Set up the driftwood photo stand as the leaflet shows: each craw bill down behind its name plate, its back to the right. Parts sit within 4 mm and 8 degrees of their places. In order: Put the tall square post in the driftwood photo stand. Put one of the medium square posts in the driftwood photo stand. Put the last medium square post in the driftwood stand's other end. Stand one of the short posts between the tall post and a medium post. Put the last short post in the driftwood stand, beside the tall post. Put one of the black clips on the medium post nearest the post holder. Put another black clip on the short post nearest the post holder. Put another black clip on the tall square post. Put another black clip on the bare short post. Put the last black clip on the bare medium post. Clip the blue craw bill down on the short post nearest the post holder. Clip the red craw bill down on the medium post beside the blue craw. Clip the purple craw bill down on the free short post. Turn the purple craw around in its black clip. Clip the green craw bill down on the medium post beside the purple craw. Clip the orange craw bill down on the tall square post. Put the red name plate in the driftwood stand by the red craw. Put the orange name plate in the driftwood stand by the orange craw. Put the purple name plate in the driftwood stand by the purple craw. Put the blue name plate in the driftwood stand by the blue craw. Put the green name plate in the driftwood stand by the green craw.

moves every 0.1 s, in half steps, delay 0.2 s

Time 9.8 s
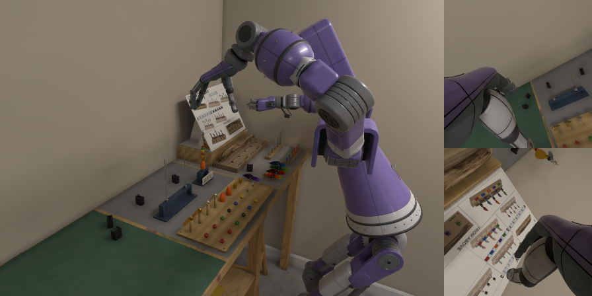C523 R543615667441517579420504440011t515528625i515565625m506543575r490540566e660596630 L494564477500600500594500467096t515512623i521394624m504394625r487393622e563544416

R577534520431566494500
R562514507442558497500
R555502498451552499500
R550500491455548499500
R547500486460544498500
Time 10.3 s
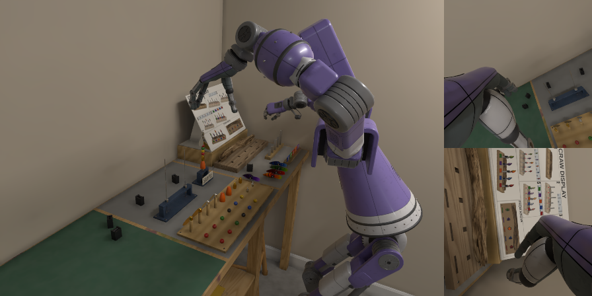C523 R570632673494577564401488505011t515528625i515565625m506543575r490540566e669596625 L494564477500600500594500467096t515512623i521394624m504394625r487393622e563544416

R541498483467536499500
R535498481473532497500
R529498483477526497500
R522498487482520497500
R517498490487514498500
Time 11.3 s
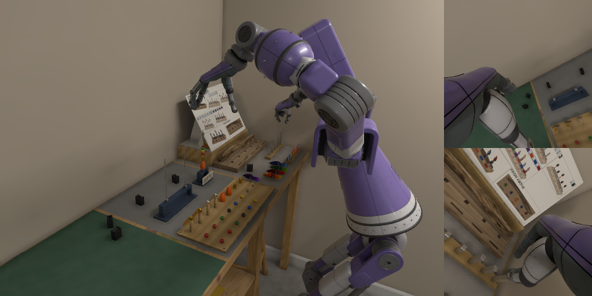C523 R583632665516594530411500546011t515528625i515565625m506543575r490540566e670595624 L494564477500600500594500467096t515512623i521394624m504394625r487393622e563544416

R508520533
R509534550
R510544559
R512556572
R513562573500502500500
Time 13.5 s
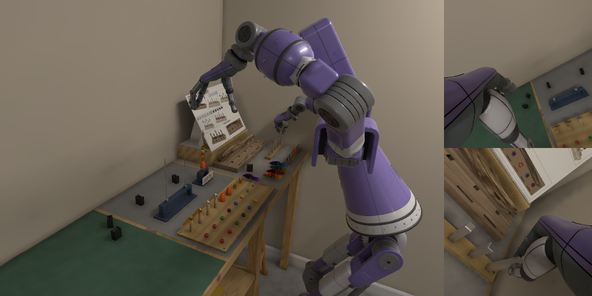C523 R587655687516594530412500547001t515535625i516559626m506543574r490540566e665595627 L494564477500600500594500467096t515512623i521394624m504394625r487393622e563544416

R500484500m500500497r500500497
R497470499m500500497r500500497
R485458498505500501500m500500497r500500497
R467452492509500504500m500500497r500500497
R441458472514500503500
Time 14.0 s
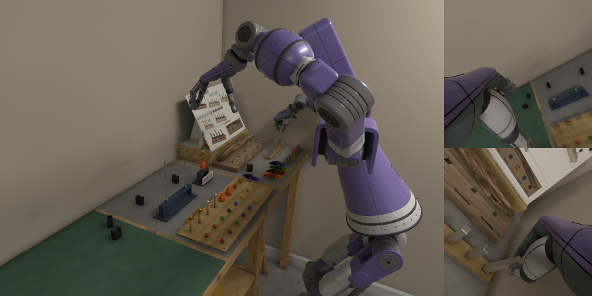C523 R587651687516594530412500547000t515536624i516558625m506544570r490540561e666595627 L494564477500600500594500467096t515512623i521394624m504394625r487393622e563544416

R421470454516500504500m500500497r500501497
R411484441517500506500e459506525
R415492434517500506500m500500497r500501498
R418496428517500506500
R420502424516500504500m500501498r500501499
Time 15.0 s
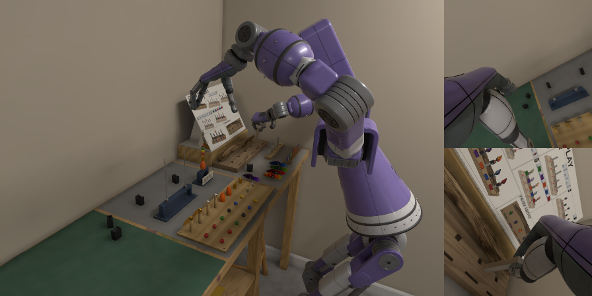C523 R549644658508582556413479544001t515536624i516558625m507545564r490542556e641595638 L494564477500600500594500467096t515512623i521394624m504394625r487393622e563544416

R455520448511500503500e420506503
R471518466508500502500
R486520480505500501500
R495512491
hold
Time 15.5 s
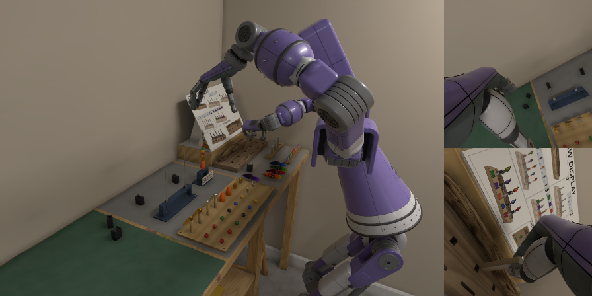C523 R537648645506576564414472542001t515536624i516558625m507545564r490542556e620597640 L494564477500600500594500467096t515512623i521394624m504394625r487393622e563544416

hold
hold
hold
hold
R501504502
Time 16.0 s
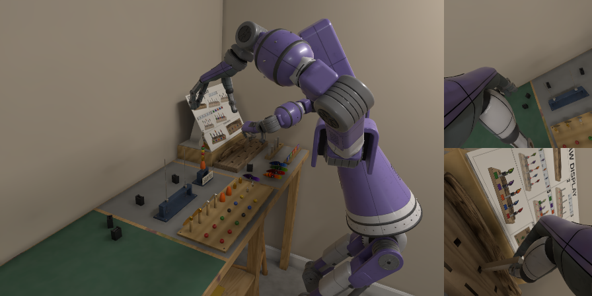C523 R536649644506576565414471541001t515536624i516558625m507545564r490542556e618598640 L494564477500600500594500467096t515512623i521394624m504394625r487393622e563544416

R501510502503502501500
R501512502505502501500
R500510500
R501506497
hold
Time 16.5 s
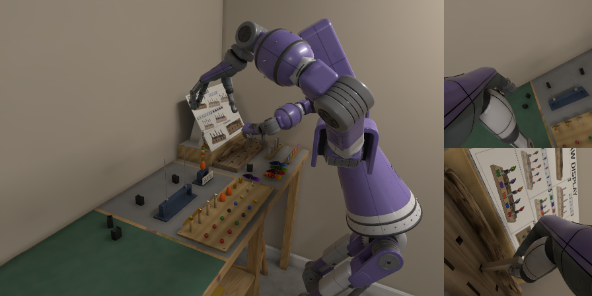C523 R536651644506575566414470541001t515536624i516558625m507545564r490542556e617599640 L494564477500600500594500467096t515512623i521394624m504394625r487393622e563544416

R501502495
hold
R500500500497502499500
R499498505491502496500
R497498511485500495500
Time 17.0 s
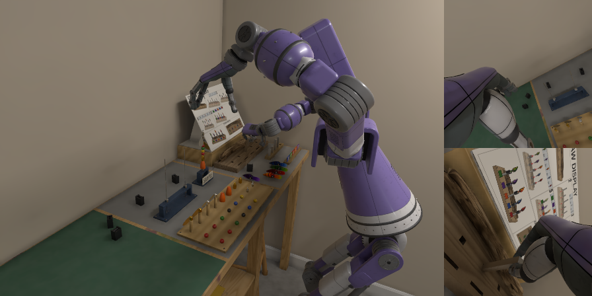C523 R537652644506575566414470542001t515536624i516558625m507545564r490542556e617599639 L494564477500600500594500467096t515512623i521394624m504394625r487393622e563544416

R497498514485500495500
R497498514485500495500
R494498513485500495500
R497498514486500497500
R497498514486500497500
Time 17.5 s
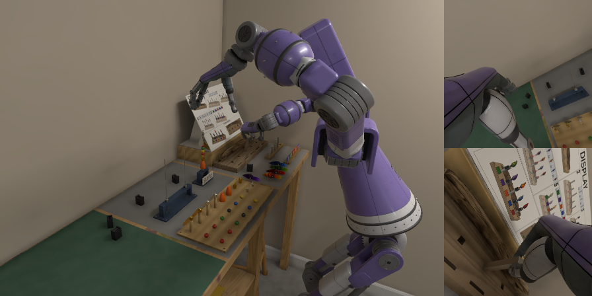C523 R536652646510582556413480545001t515536624i516558625m507545564r490542556e619597640 L494564477500600500594500467096t515512623i521394624m504394625r487393622e563544416

R497498514486500497500
R495500512486500497500
R495502512486500497500
R495504512486500497500
R497504514486500497500
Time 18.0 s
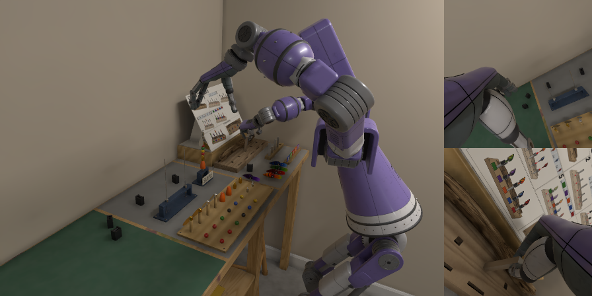C523 R535652649513588545413488547001t515536624i516558625m507545564r490542556e621596640 L494564477500600500594500467096t515512623i521394624m504394625r487393622e563544416

R497504514486500497500
R497504511488500495500
R497504511489500497500
R496504509492500498500
R499504505495500499500
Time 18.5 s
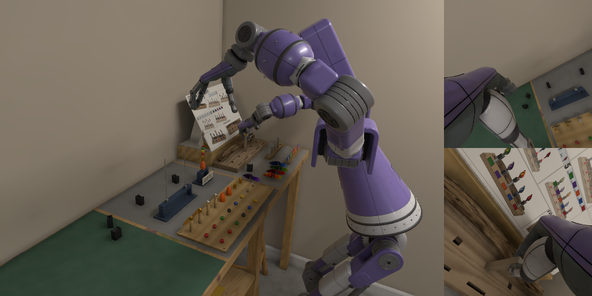C523 R534653652516592535412497548001t515536624i516558625m507545564r490542556e621596640 L494564477500600500594500467096t515512623i521394624m504394625r487393622e563544416

hold
R500500500
hold
Rt500506498i501494498m500500499r500501500
Rt500502499i500498499
Rt500499500i500501500m500500501r500499500
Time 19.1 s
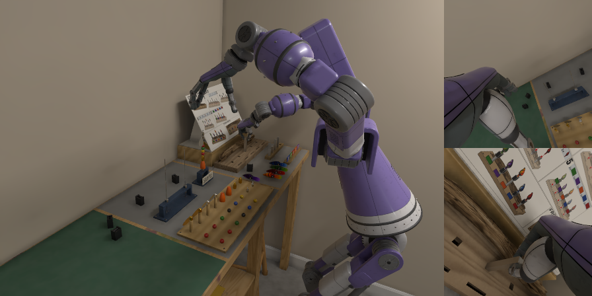C523 R534654653516593532412499548001t515536624i516558625m507545564r490542556e621595640 L494564477500600500594500467096t515512623i521394624m504394625r487393622e563544416

Rt500499500i500501500m500500501r500499500
Rt500498500i500502500
Rt500498500i499502500
Rt500495500i499505500m500499501r500500502
Rm500499505r500499505
Rm500500504r500499505
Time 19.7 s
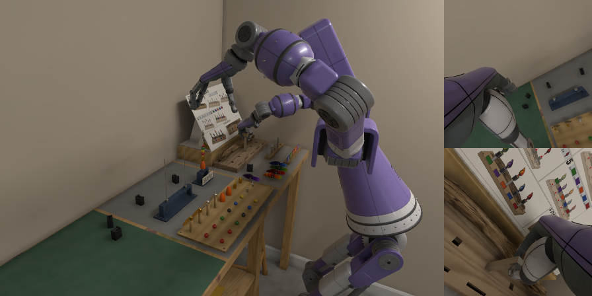C523 R534654653516593532412499548007t515532624i515562625m507545564r490542557e621595640 L494564477500600500594500467096t515512623i521394624m504394625r487393622e563544416

Rm500500504r500499506
R500498500r500499505
R500482500m500500502
R504464502m500500502r500500502
R521458511497500499500
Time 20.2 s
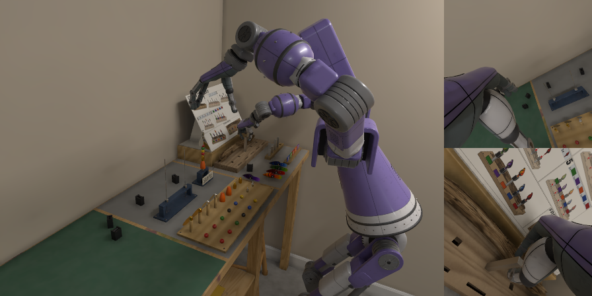C523 R534654653517593532412499548011t515529624i515565625m507544569r490540565e621595640 L494564477500600500594500467096t515512623i521394624m504394625r487393622e563544416

R544460523494500501500m499500502
R571474537491498505500m499500502
R591492548491498505500m500500502
R601506552490498503500m500500502
R602512554489500504500
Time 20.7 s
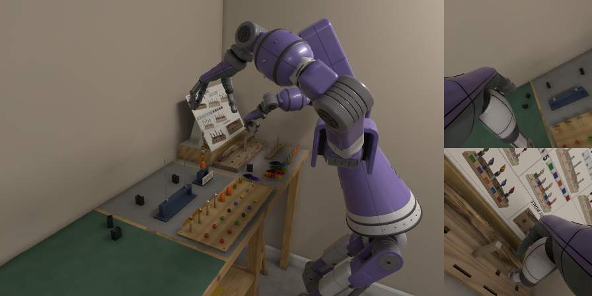C523 R547645660514595528412499548011t515529624i515565625m506544573r490540566e637594639 L494564477500600500594500467096t515512623i521394624m504394625r487393622e563544416

R598516551489500504500e592508466 Le498500501
R598522551489500504500e583512464
R593530547490498503500
R589538545490498503500
R564544534493500504500
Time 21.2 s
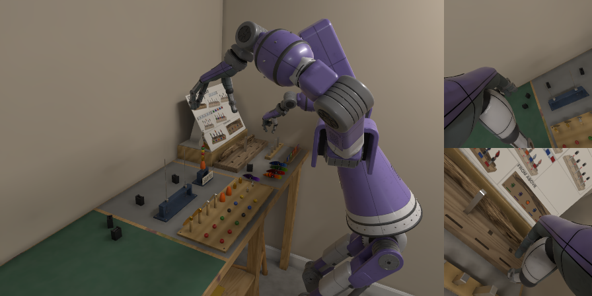C523 R570649671510598519412500547011t515529624i515565625m506543574r490540566e657595632 L494564477500600500594500467096t515512623i521394624m504394625r487393622e563544416

R538548521
R514542508498500501500
R505530501
R502516499
R500506500
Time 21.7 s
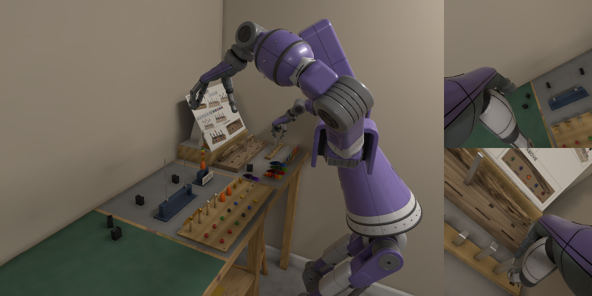C523 R582661677508599515411500546011t515529624i515565625m506543574r490540566e665595627 L494564477500600500594500467096t515512623i521394624m504394625r487393622e563544416

hold
hold
R497500499t500502500i500497500
Rt500505500i500495500
R497500499
Rt500504500i500495500
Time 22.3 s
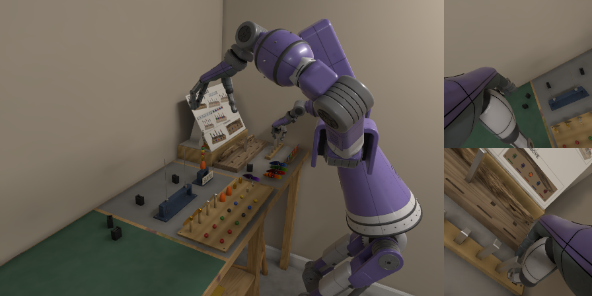C523 R582661677508599515411500547010t515529624i515565625m506543574r490540566e665595627 L494564477500600500594500467096t515512623i521394624m504394625r487393622e563544416

Rt500504500i500495500
Rt500504500i500495500
Rt500501499i500498499
Rt501506498i501494498m500500499r500500499
R500502500t501509497i501492497m500500497r500500497
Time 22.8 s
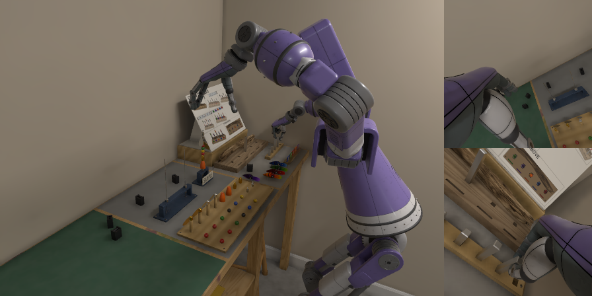C523 R582661677508599515411500547002t515534625i516559626m506544574r490540566e664595628 L494564477500600500594500467096t515512623i521394624m504394625r487393622e563544416

R500498500
R500484500i501492497m500500497r500500497
R496470500502500499500m500500497r500500497
R472464503513500502500m500500497e494508506
R444468508525500506500m500500497r500500497
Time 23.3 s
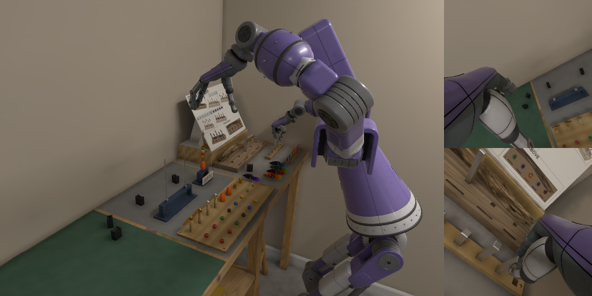C523 R582659677508598515411500547001t515535624i516557625m506544570r490540562e665595627 L494564477500600500594500467096t515512623i521394624m504394625r487393622e563544416

R418478511534500510500
R405490512539500511500m500500497r500501497
R408496510538500513500
R425504507529500510500m500500497r500501498
R450510506521500508500
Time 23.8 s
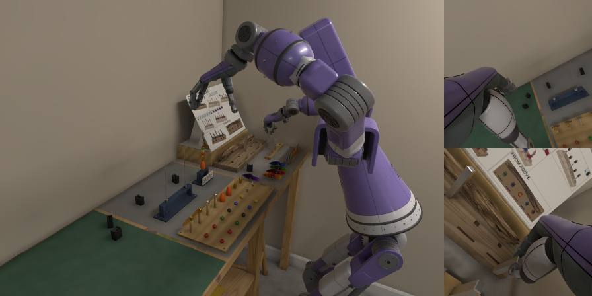C523 R566653680503593537412485545001t515535624i516557625m506544567r490541558e657596632 L494564477500600500594500467096t515512623i521394624m504394625r487393622e563544416

R470514504515498505500
Rm500501498r500502499
R498502501503500501500
hold
R500500500
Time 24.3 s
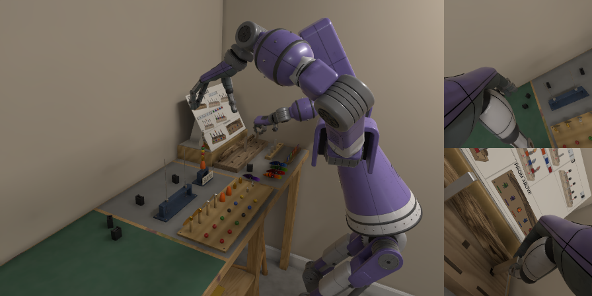C523 R554655682497585552413472541001t515535624i516557625m506545563r490542556e647596636 L494564477500600500594500467096t515512623i521394624m504394625r487393622e563544416

hold
R501504502500504504500
R503508501501508506500
R503510501501506506500
R502506499
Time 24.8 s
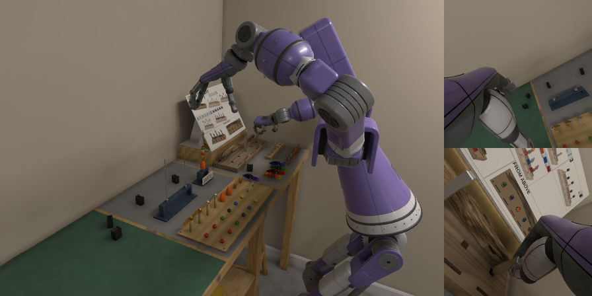C523 R554656682496585553415470543001t515535624i516557625m506545562r490544556e647596636 L494564477500600500594500467096t515512623i521394624m504394625r487393622e563544416

R501504497
R501502495
R501502495
R501502497497500499500
R499502505491500496500
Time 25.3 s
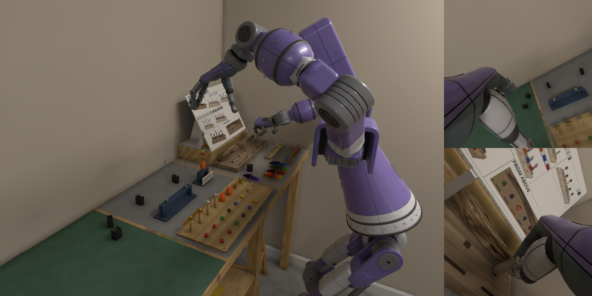C523 R555657682496585553416468544001t515535624i516557625m506545562r490544556e647596636 L494564477500600500594500467096t515512623i521394624m504394625r487393622e563544416

R497500511484500493500
R497498514480500493500
R495498515480500493500
R495500515481500495500
R494500513481500495500
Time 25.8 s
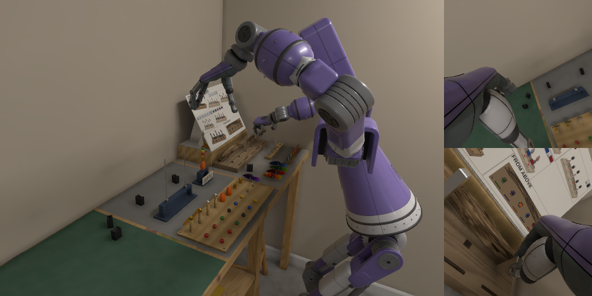C523 R554658684500591541415479547001t515535624i516557625m506545562r490544556e645595637 L494564477500600500594500467096t515512623i521394624m504394625r487393622e563544416

R497500514481500495500
R497502514483500494500
R497504514483500494500t502509498i501493498
R495506512484500496500
R497506511486502497500
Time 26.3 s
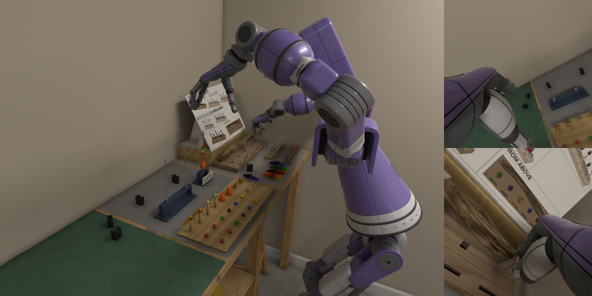C523 R553658687505597526414491550001t515535624i516558625m506545562r490544556e640595638 L494564477500600500594500467096t515512623i521394624m504394625r487393622e563544416

R498508508488500495500
R498506508491500496500
R498504504495500499500
hold
hold
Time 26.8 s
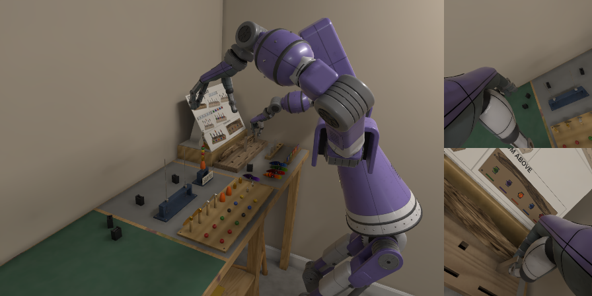C523 R552660688507598516414498551001t515536624i516558626m506545562r490544556e636594639 L494564477500600500594500467096t515512623i521394624m504394625r487393622e563544416

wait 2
Rt501504499i501495499
Rt500501500i500499500
Rt500499500i500501500
Rt500498500i500502500
Rt500498500
Rt500497500i499503500
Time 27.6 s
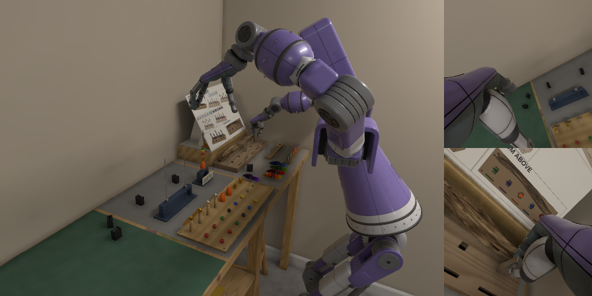C523 R552660688507598516414498551004t515534625i516560626m506545562r490544556e636594639 L494564477500600500594500467096t515512623i521394624m504394625r487393622e563544416

Rt500495500i499505500m500500502r500498503
Rm500499507r500499505
Rm500499505r500499505
Rm500499507r500499506
Rm500501504
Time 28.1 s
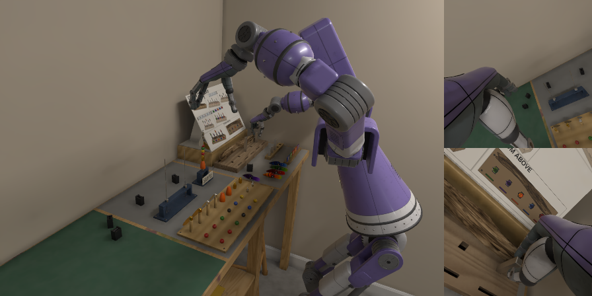C523 R552660688507598516414498551011t515529625i515565626m507544568r490542560e636594639 L494564477500600500594500467096t515512623i521394624m504394625r487393622e563544416

Rm500501503r500499504
R500492500m500500502r500499502
R500476500
R509462492498500501500m500500502
R528460476494498501500m500500502
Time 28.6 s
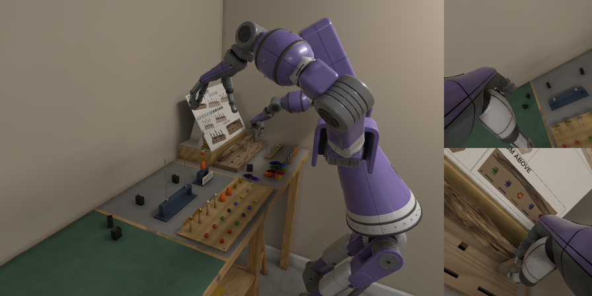C523 R552658688507598516414498551011t515528625i515566626m507544572r490540566e636594639 L494564477500600500594500467096t515512623i521394624m504394625r487393622e563544416

R550470459490496503500
R570484445487496505500e585516471
R578500435485496506500e592524464
R582512430482496506500e596522457
R569522440485496506500e573516459
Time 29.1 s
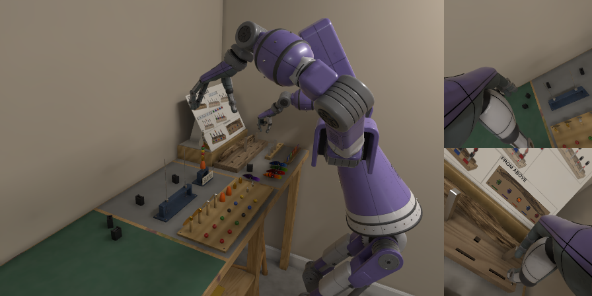C523 R566652677503600508413499549011t515528625i515566626m507544574r490540566e654597633 L494564477500600500594500467096t515512623i521394624m504394625r487393622e563544416

R550534459489498504500
R528540476
R511536491
R503528498497498499500
hold
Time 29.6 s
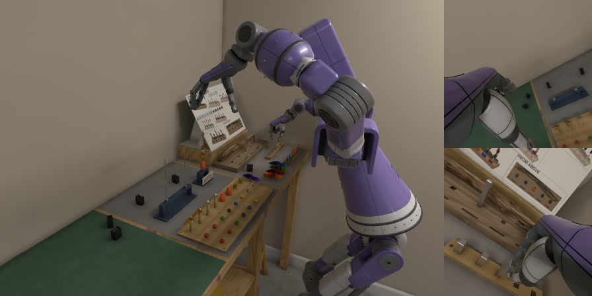C523 R577660667500600500412500547011t515528625i515566626m507544574r490540566e666599627 L494564477500600500594500467096t515512623i521394624m504394625r487393622e563544416

hold
hold
R497502499t500506500i501493500
hold
R497502499t500506500i501492500
Rt500505500i501493500
